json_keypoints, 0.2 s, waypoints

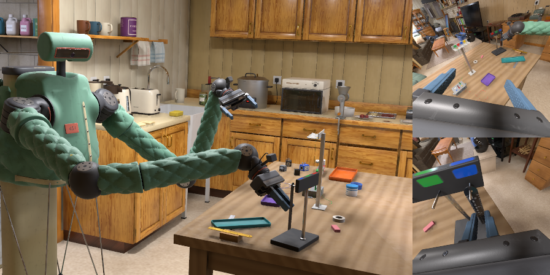R 1137 -182 129, 78 -15 -60, -19 -98 0, 17. L 749 360 336, 77 -51 -37, -63 -65 -42, 110. Camera 1576 -1648 605, -44 88 -18, 89 45 4
{"right": {"points": [1043.0, -163.3, 201.5, 1140.4, -163.8, 129.1, 1133.3, -199.9, 129.2]}, "left": {"points": [656.6, 421.9, 380.5, 708.2, 318.0, 308.5, 790.6, 402.8, 362.7]}}

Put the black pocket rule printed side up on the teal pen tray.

{"right": {"points": [1015.6, -157.3, 204.8, 1111.4, -166.2, 132.5, 1107.6, -185.8, 132.5]}, "left": {"points": [656.8, 421.3, 380.5, 708.5, 317.6, 308.5, 790.7, 402.3, 362.8]}}
